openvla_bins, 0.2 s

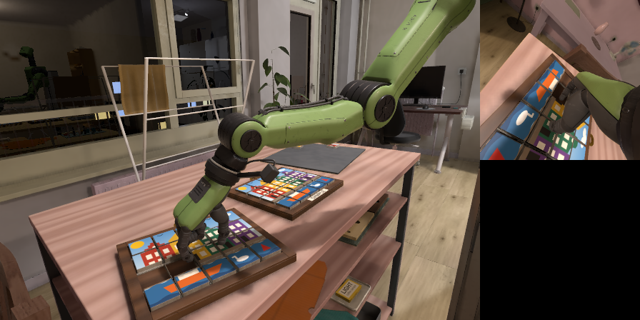R -65 164 503, 6 86 51, -84 32 -44, 34, tips 15 13 124, 15 80 125, 7 44 74, -10 40 66. Base. Camera 335, -5 -96 -29

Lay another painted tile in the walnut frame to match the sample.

128 121 126 128 128 128 90 128 128 128 128 128 128 128 128 128 128 128 128 128 128 128
